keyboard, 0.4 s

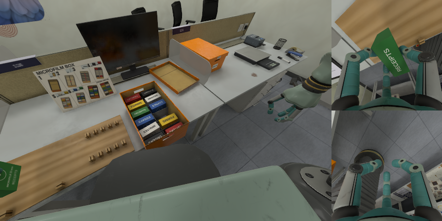R 489 394 283, -1 100 -2, 64 -1 -76, 28, tips 0 -22 147, 19 11 147, -19 11 147. L -639 444 52, -1 100 0, 87 0 50, 47, tips 0 39 147, 23 -15 145, -24 -15 145. Base. Head -10 52. Camera 624, 0 79 61, 100 0 0

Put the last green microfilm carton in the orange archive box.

L> d59 r42 w37 q9 x15
